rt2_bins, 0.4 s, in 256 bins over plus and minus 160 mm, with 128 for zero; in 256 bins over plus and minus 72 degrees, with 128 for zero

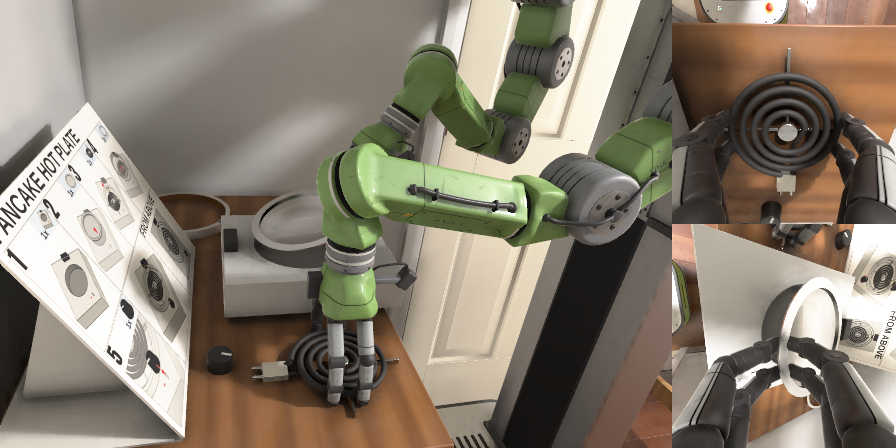R 460 -42 981, 49 6 -87, 87 11 49, 0, tips 18 -7 144, 18 5 145, -18 8 145, -18 -4 144. L 518 194 866, -1 1 -100, 3 100 1, 114, tips 19 67 148, 18 -64 148, -18 -63 148, -18 63 148. Base. Camera 683 671 1315, -26 -86 -44, -97 24 10

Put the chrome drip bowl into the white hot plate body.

0 129 135 125 128 127 129 255 128 124 131 128 132 133 128 133 134 128 123 135 128 128 128 128 128 128 54 128 128 128 128 128 128 128 128 128 128 128 128 128 128 128
